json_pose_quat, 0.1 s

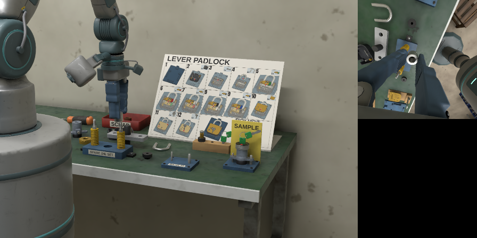R 465 27 139, 3 -2 -100, -98 -20 -3, 24. Base. Camera -743 -943 518, 82 51 -25, 53 -85 1
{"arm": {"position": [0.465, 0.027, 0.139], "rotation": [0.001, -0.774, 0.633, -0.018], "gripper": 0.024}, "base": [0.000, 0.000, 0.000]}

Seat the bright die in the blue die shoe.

{"arm": {"position": [0.479, 0.072, 0.117], "rotation": [-0.018, -0.773, 0.633, 0.014], "gripper": 0.015}}
